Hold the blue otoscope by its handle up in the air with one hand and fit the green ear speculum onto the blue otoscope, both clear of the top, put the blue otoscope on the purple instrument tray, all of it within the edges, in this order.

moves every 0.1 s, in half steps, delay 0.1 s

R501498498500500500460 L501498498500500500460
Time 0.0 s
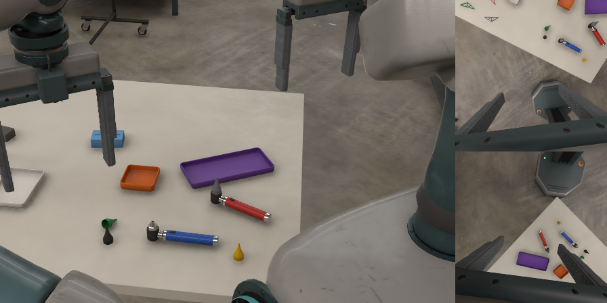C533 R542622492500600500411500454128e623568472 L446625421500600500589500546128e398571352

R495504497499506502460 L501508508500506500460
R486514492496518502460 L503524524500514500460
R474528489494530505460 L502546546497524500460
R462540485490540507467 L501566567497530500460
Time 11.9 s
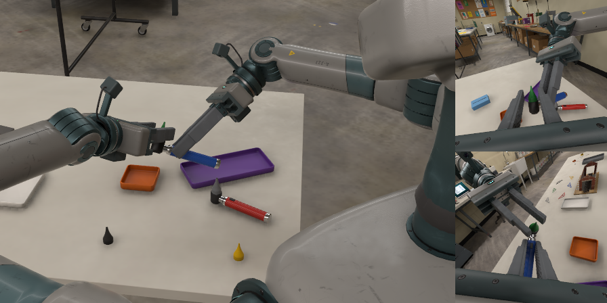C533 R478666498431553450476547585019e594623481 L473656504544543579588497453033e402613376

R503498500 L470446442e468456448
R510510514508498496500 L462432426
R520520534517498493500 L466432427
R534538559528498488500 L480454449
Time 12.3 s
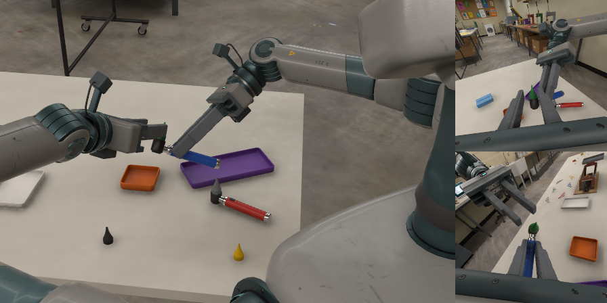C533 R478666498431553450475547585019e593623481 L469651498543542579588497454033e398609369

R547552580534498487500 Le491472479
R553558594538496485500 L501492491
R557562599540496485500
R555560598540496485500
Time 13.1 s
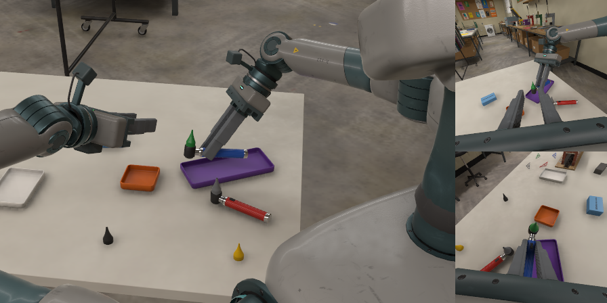C533 R493684526444578474476515596019e590620481 L466644491544543579588497453033e395603363

R528536547530498489500
R518522527
R509510511511500495500
R503502502504500498500
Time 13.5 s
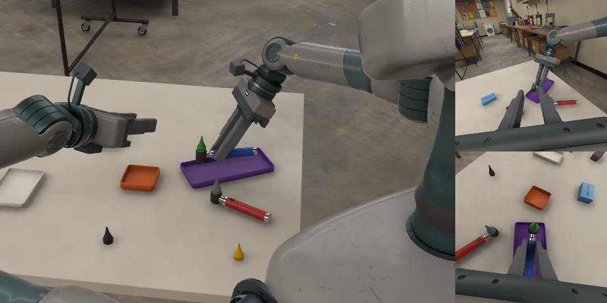C533 R498691535449585487475500597019e590620481 L466644491544543579588497453033e395603363

hold
hold
R502496497
hold
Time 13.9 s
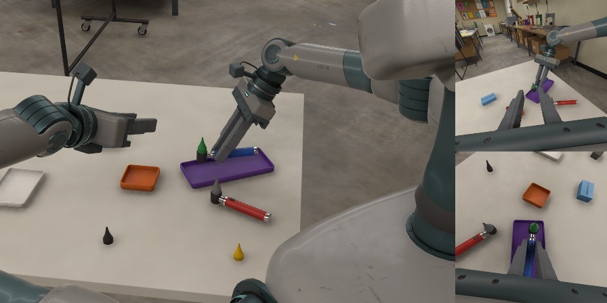C533 R499692536450586489475498597019e590620481 L466644491544543579588497453033e395603363

hold
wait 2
R501510498
R501522498
R501532496 L504500498
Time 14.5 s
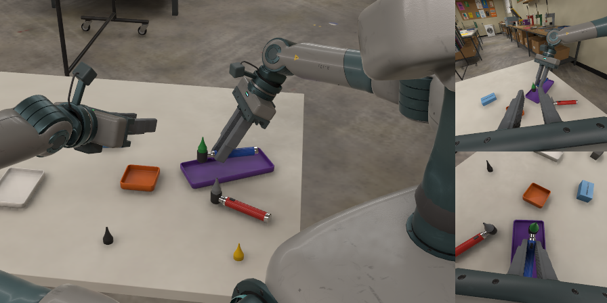C533 R499692536450586489475498597019e590620481 L466644491544543579588497453033e395603363

R501532496
R502524497
R501516498
hold
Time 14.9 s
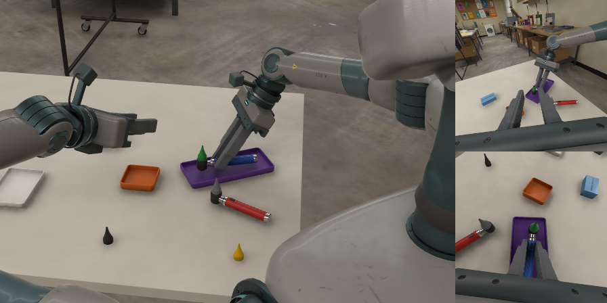C533 R499698536450586489475498597019e589623481 L466644491544543579588496453033e395603363

hold
L502498497
R502498497
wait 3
R502496497500500500519
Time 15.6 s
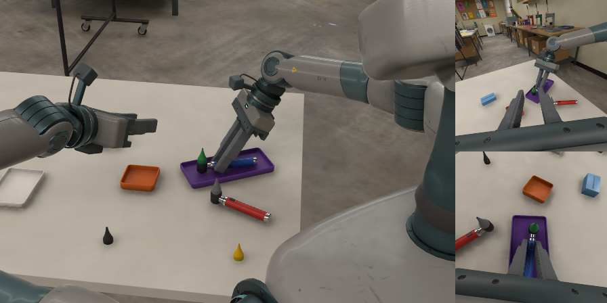C533 R499699536450586489475498597019e589624481 L466644491544543579588497453033e395603363

hold
hold
hold
R501494498
R506476499
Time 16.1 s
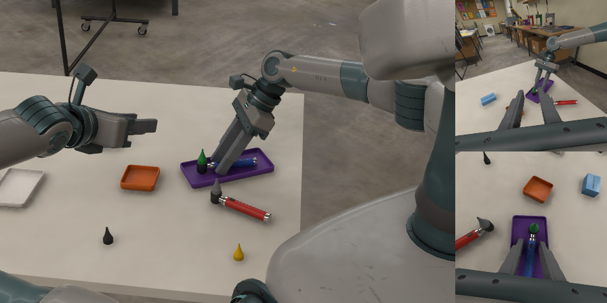C533 R499699536450586489475498597038e589624481 L466644491544543579588497453033e395603363

R511452498
R519420501
R525400503
R527392504
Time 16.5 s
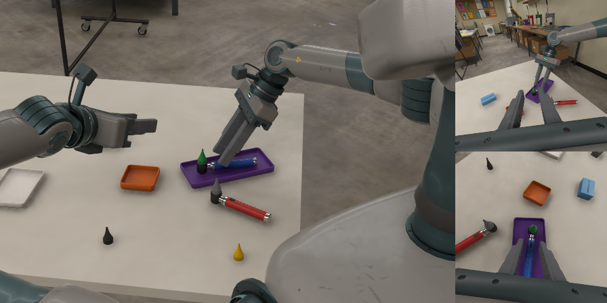C533 R501691537450586489475498597038e591620481 L466644491544543579588496453033e395603363

R526402501
R516432499e506462502
R508464499
hold
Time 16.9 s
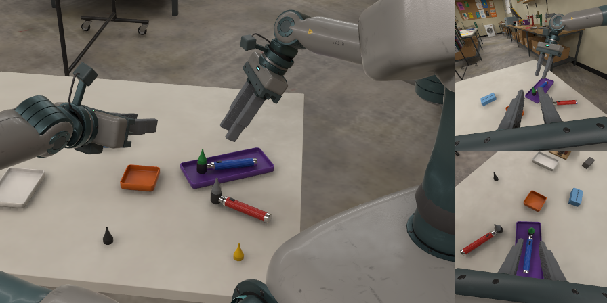C533 R504677537450586489475498597038e597612482 L466644491544542579588497453033e395603363

hold
hold
hold
hold
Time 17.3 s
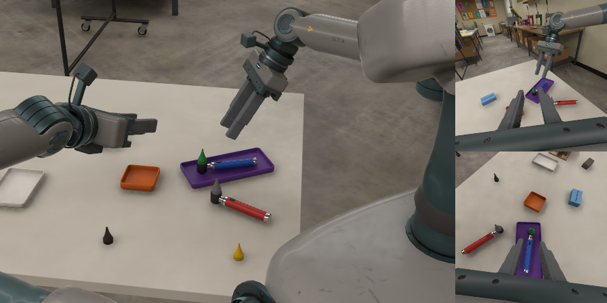C533 R504676537450586489475498597038e596610482 L466644491544543579588497453033e395604363

hold
hold
hold
hold
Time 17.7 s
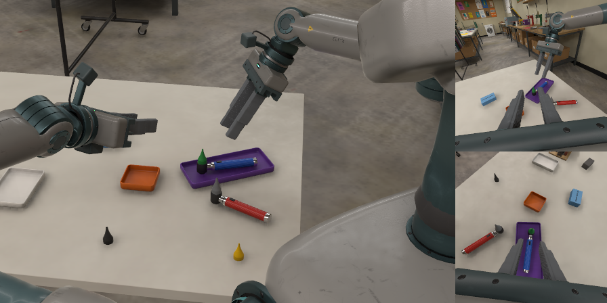C533 R504676537450586489475498597038e596610482 L466644491544543579588497453033e395604363

hold
hold
hold
hold
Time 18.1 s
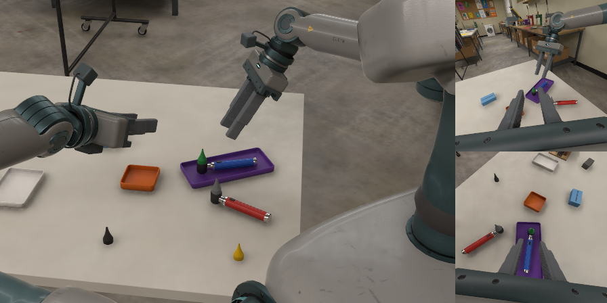C533 R504676537450586489475498597038e596610482 L466644491544543579588497453033e395604363

done
